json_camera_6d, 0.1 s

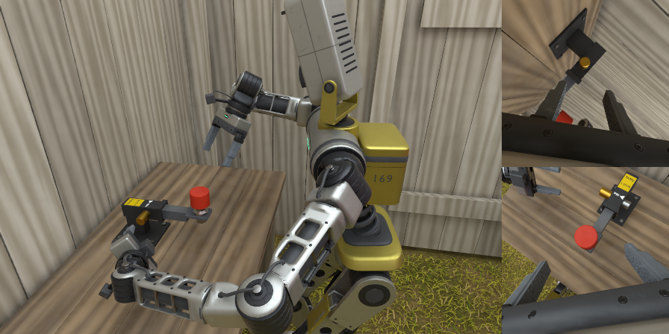R -95 -36 1035, -43 89 16, -53 -39 75, 110. L -284 183 939, -20 -24 95, -51 -81 -31, 55. Base. Camera 729, -3 -88 -47
{"right": {"position": [-0.095, -0.036, 1.035], "rotation": [-0.727, -0.239, -0.643, -0.533, -0.395, 0.749], "gripper": 0.110}, "left": {"position": [-0.284, 0.183, 0.939], "rotation": [-0.839, 0.543, -0.041, -0.507, -0.806, -0.306], "gripper": 0.055}, "base": [0.000, 0.000, 0.000]}

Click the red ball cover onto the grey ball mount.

{"right": {"position": [-0.087, -0.055, 1.029], "rotation": [-0.729, -0.236, -0.642, -0.533, -0.393, 0.749], "gripper": 0.110}, "left": {"position": [-0.285, 0.183, 0.939], "rotation": [-0.839, 0.543, -0.042, -0.506, -0.806, -0.305], "gripper": 0.055}, "base": [0.000, 0.000, 0.000]}
